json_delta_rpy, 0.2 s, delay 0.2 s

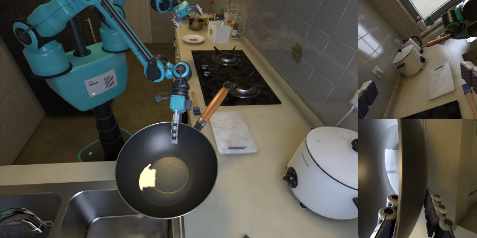R 678 -53 116, 38 -59 -71, -33 63 -70, 20. L 350 426 368, 86 -50 -13, -51 -75 -43, 116. Camera 1004 -410 656, -49 56 -67, 75 66 1

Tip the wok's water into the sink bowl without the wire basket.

{"right": {"position": {"x": 1.6, "y": -10.5, "z": 11.5}, "rotation": {"roll": 4.9, "pitch": 1.3, "yaw": -3.0}, "grip": 0.00}}
